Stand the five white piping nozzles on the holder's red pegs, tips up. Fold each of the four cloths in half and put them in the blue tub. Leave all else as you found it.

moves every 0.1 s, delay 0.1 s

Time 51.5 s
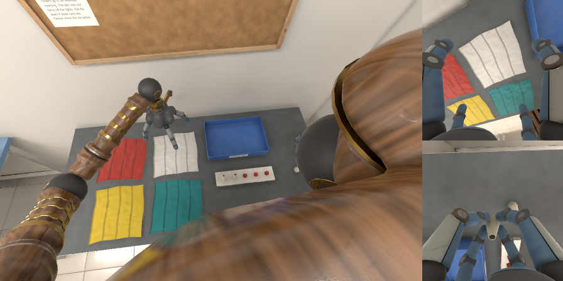C564 R623727345501600501436501423025t500478678i523500679m500523679r476500679e610648241 L446697363500600500589500546196t500610679i610500679m500390679r390500679e390641276 E472564

R460500484e489502487
R459500485e490502488
R459500485e491501489
R459499485e492500490
R459499484e493500490
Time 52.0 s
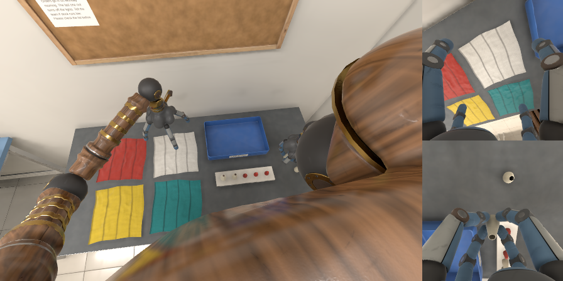C564 R601727337501600500436501423025t500478678i522500679m500523679r476500679e604649233 L446697363500600500589500546196t500610679i610500679m500390679r390500679e390641277 E472564

R460499484e493501491
R460499484e493501493
R459499484e494500494
R459500485m499492496r510501495e494501496
R459500485e494502497
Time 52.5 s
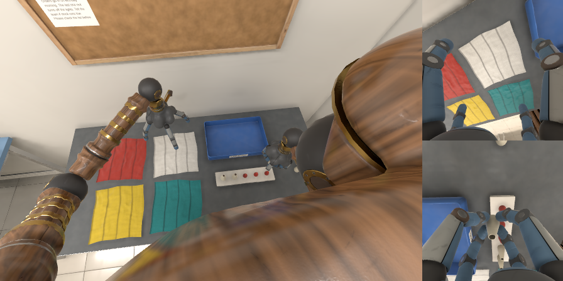C564 R579727329501600500436501423025t500478678i522500679m500523679r476500679e600648227 L447697363500600500589500546196t500610679i610500679m500390679r390500679e390641277 E472564

R460499485e494503498
R460499484e494503499
R463501485e494503500
R467503487e494504502
R474509490e495504503
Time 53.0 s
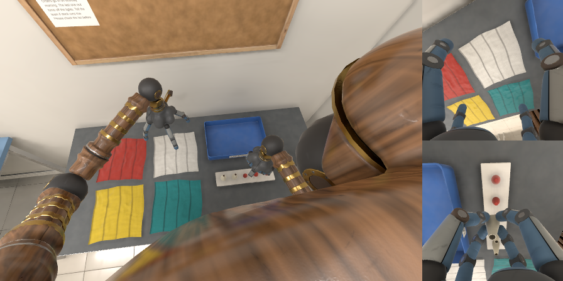C564 R557728321501600500436501423025t500478678i522500679m500523679r476500679e597649225 L447697363500600500589500546196t500610679i610500679m500390679r390500679e391641277 E472564

R482515493e496504503
R491517495e497503503
R496516497e498503502
R499512499e498502502
R500507499e499501501
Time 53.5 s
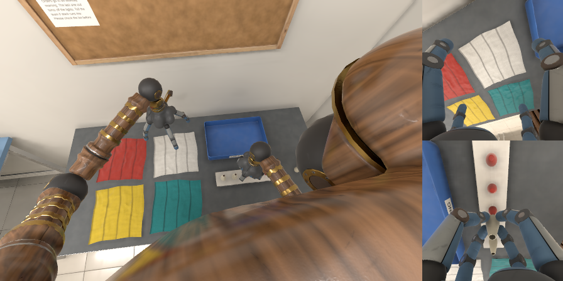C564 R549735319500600500436500423025t500478678i522500679m500523679r476500679e595650226 L447697363500600500589500546196t500610679i610500679m500390679r390500679e391641277 E472564

Re499501500
R500500499
hold
hold
R500500499
R500501498
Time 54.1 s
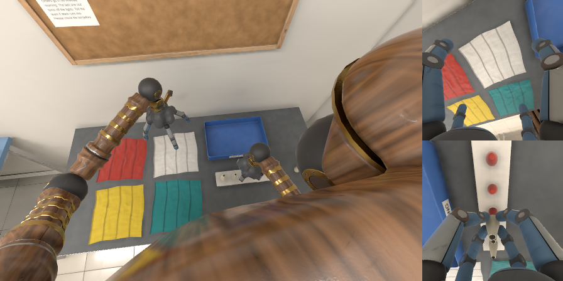C564 R549737319500600500436500423025t500478678i522500679m500523679r476500679e595651227 L447697363500600500589500546196t500610679i610500679m500390679r390500679e391641277 E472564

R500502498
R500504498
R500505499
R500505499500499500500
R500505498
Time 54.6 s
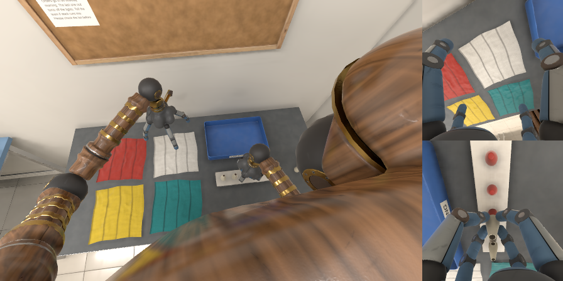C564 R549739319500600500436500423025t500478678i522500679m500523679r476500679e595651227 L447697363500600500589500546196t500610679i610500679m500390679r390500679e391641277 E472564

R500505498
R500505499
R500505499
R500505499
R500505499
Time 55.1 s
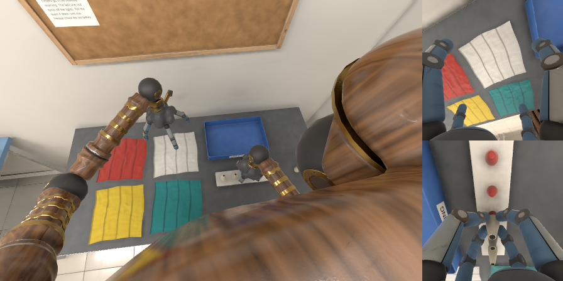C564 R549742318500600500436500423025t500478678i522500679m500523679r476500679e595651227 L447697363500600500589500546196t500610679i610500679m500390679r390500679e391641277 E472564

R499505499
R499505499501500500500
R500505499
R500505498
R500505498
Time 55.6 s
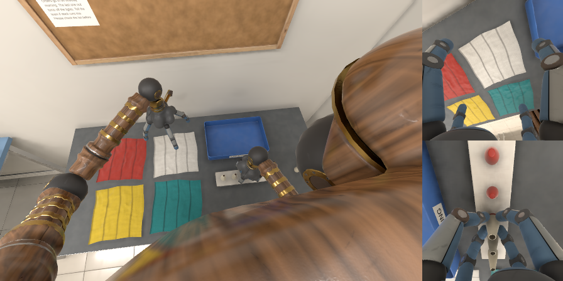C564 R549746318500600500436500423025t500478678i522500679m500523679r476500679e595651227 L447697363500600500589500546196t500610679i610500679m500390679r390500679e391641277 E472564

R500504499
R500503499
R499502499
R499501499
R500500499
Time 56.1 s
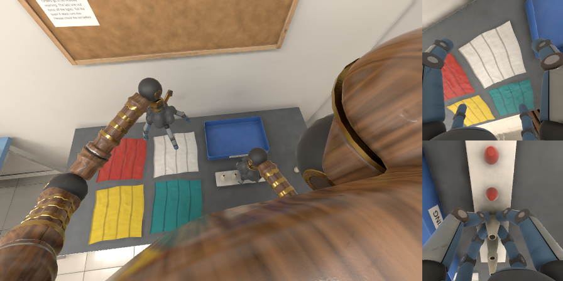C564 R549748318500600500436500423025t500478678i522500679m500523679r476500679e595651228 L447697363500600500589500546196t500610679i610500679m500390679r390500679e391641277 E472564

hold
hold
Ri491501496m500493497r509502496
Rt500502499i496500498m500497499r504501498
Rt500499500i501500500m500501500r500499500
Rr499499500
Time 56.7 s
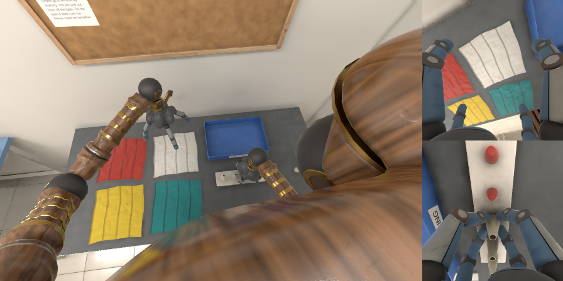C564 R549748318500600500436500423026t500478678i523500679m500524679r476501679e595651228 L447697363500600500589500546196t500610679i610500679m500390679r390500679e391641277 E472564

Rt500498500i501500500m500501500r498500500
Rt500498500i502500500m500502500r498500500
Rt500496500i504500500m500504500r496500500
Rt500491500i510500499m500509499r491500499
Rt500489500i511500499m500510499r490500499
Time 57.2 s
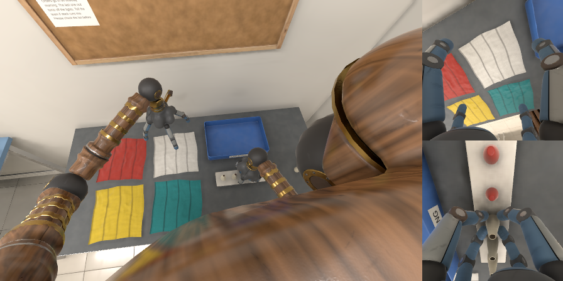C564 R549748318500600500436500423034t500474679i527500679m500527679r472500679e595651228 L447697363500600500589500546196t500610679i610500679m500390679r390500679e391641277 E472564

Rm500508500r492500500
hold
hold
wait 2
R500496499
R500490499
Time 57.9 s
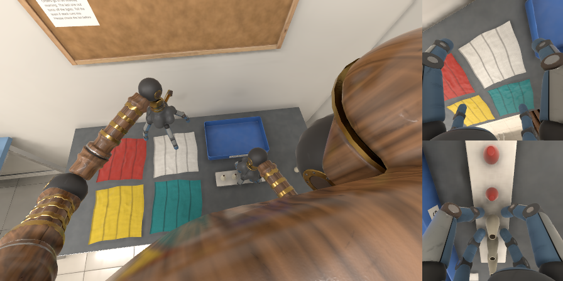C564 R549748318500600500436500423053t500464679i537500679m500536679r463500679e595651228 L447697363500600500589500546196t500610679i610500679m500390679r390500679e391641277 E472564

R500482499
R500475499
R504468499e501497496
R510465500
R524474502
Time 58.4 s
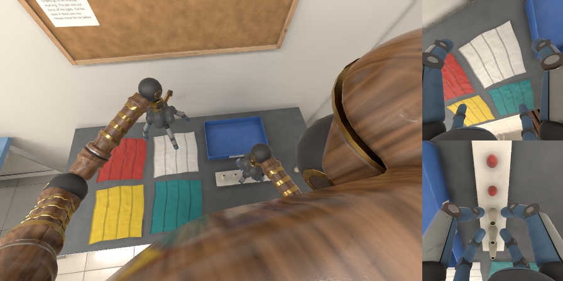C564 R550735318500600501436500423053t500464679i537500679m500536679r463500679e596650226 L447697363500600500589500546196t500610679i610500679m500390679r390500679e391641277 E472564

R536487504
R543496505
R544499505e507493496
R544500505e506494497
R544500504e508494498
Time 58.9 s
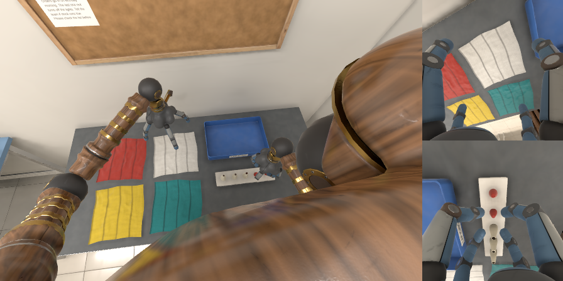C564 R571730321499600500436500423053t500464679i537500679m500536679r463500679e601645223 L447697363500600500589500546196t500610679i610500679m500390679r390500679e390641277 E472564

R543499505e509494500
R543499505500500499500e509495502
R543499504e509495502
R543499504e509495503
R543499505e510495504
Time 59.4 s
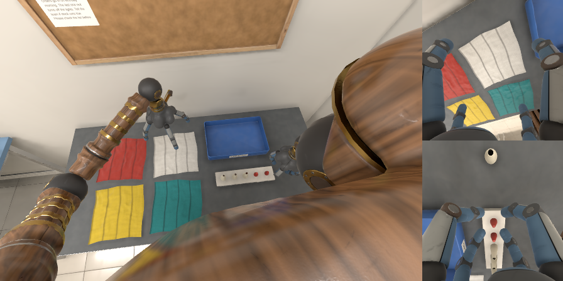C564 R595730324500600500436500423053t500464679i537500679m500536679r463500679e606642222 L447697363500600500589500546196t500610679i610500679m500390679r390500679e390641277 E472564

R543499505e510496505
R543500505
R542500504
R537505503
R530511503
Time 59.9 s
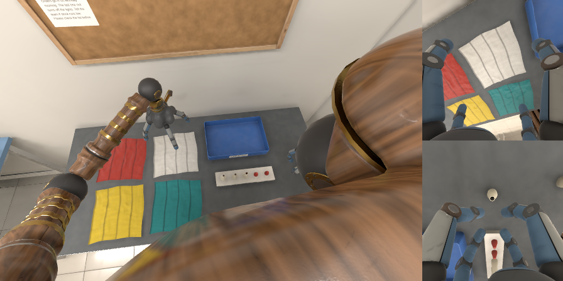C564 R618731327500600500436499423053t500464679i537500679m500536679r463500679e611639225 L446697363500600500589500546196t500610679i610500679m500390679r390500679e390641277 E472564

R519516501
R510517500
R503514499e495506504
R500509499
R499504499
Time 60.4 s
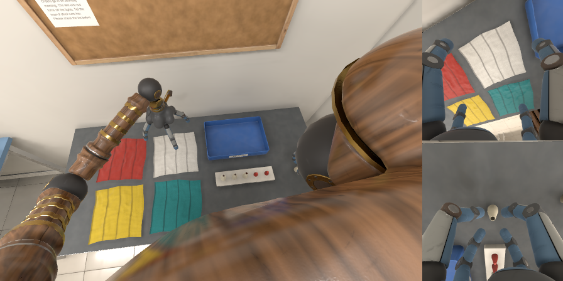C564 R625739329500600500437500423053t500464679i537500679m500536679r463500679e613640229 L446697363500600500589500546196t500610679i610500679m500390679r390500679e390641277 E472564

hold
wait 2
R499501498
R499504498
R500508499
R500512499
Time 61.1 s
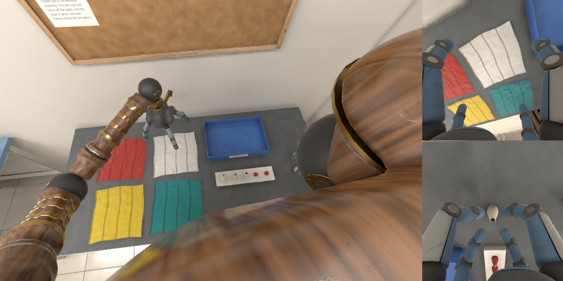C564 R625741328500600500436500423053t500464679i537500679m500536679r463500679e612641229 L446697363500600500589500546196t500610679i610500679m500390679r390500679e390641277 E472564

R500514499
R500515499
R499515499
R499513499
R500510498
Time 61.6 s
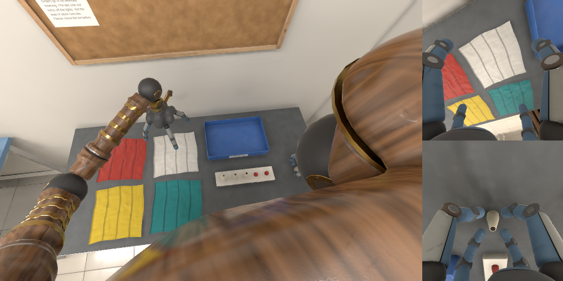C564 R626749328500600500436500423053t500464679i537500679m500536679r463500679e611643231 L446697363500600500589500546196t500610679i610500679m500390679r390500679e390641277 E472564

R500508499500501500500
R499506499
R499504499
hold
hold
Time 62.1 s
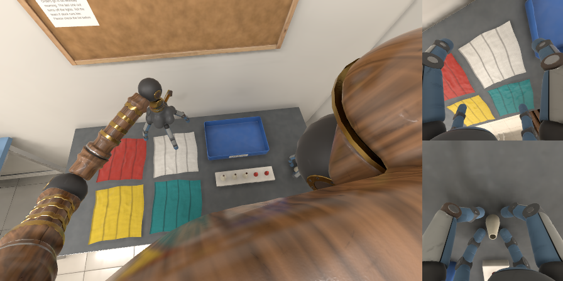C564 R626753328500600500436500423053t500464679i537500679m500536679r463500679e610644233 L446697363500600500589500546196t500610679i610500679m500390679r390500679e390641277 E472564

hold
Rt500504500i496500500m500496500r505500500
hold
Rt500504500i496500500m500495500r505500500
Rt500504500i495500500m500495500r505500500
Rt500504500m500495500r505500500
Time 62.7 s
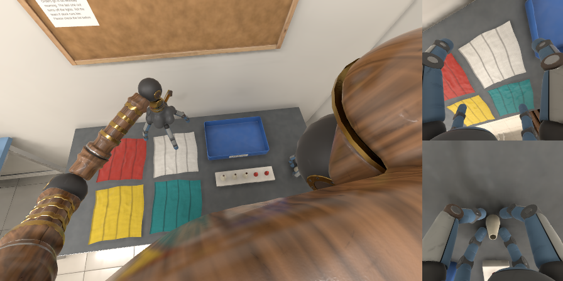C564 R625753328500600500436500423044t500468679i533500679m500532679r468500679e610644233 L446697363500600500589500546196t500610679i610500679m500390679r390500679e390641277 E472564

Rt500504500i495500500m500495500r506500500
Rt500504500i495500500m500495500r506500500
Rt500504500i495500500m500495500r506500500
Rt500504500i495500500m500495500r506500500
Rt500504500i495500500m500495500r506500499
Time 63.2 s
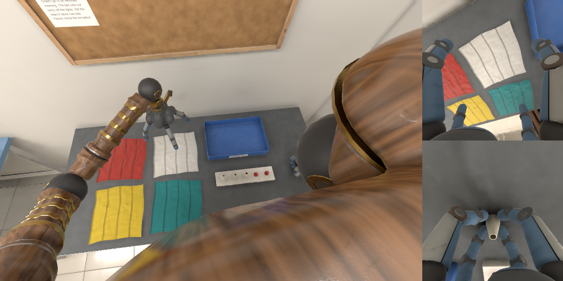C564 R625753328500600500436500423031t500475679i526500679m500525679r476500679e610644233 L446697363500600500589500546196t500610679i610500679m500390679r390500679e390641277 E472564

Rt500505500i499500500m500498500r502500499
Rt500502499i496500498m500496498r505500498
Rt500504497i491500495m500491495r509500495
Rt500505497i490500495m500490495r511500495
Rt500505497r510500495
Rm500492496
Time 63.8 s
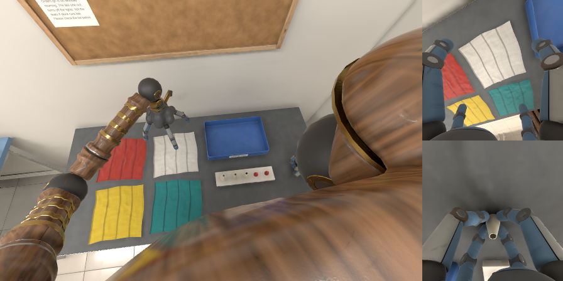C564 R626753328500600500436500423027t500476679i524500679m500523679r478500679e610644233 L446697363500600500589500546196t500610679i610500679m500390679r390500679e390641277 E472564

hold
hold
R500495499
R500489498e499499497
R500482498
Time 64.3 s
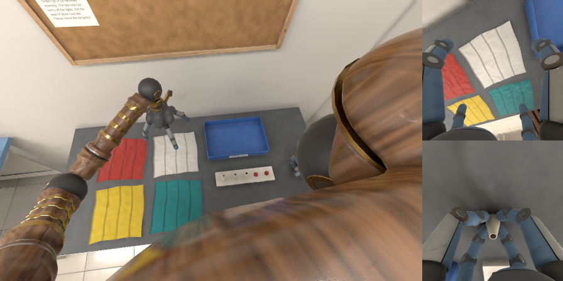C564 R625753329500600500436500423026t500476678i524500679m500523679r479500679e610644233 L446697363500600500589500546196t500610679i610500679m500390679r390500679e390641277 E472564

R499475499
R498467499
R495462498
R485465496e501494489
R475471495e496498490
